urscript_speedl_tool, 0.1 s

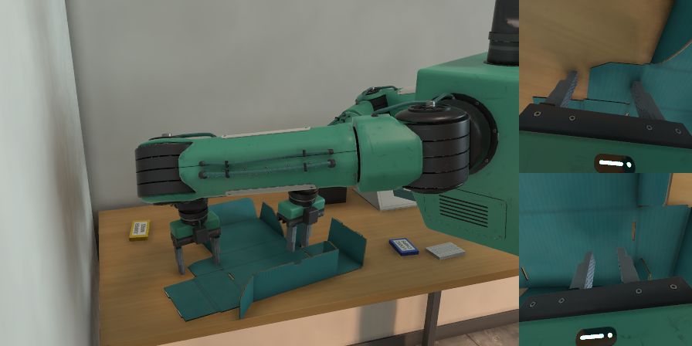R 92 592 1112, -5 100 7, 81 0 59, 34. L -151 635 1092, 5 100 2, 88 -5 47, 80. Base. Camera 649, 0 34 94, 100 0 0

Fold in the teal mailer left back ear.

speedl(in_tool([-0.092, -0.007, 0.115, 0.05, -0.05, 0.25]), a=5) # right
rq_move(177) # right
speedl(in_tool([0.000, 0.000, 0.000, 0.00, 0.00, 0.00]), a=5) # left
rq_move(70) # left
set_base([0.000, 0.000, 0.00])
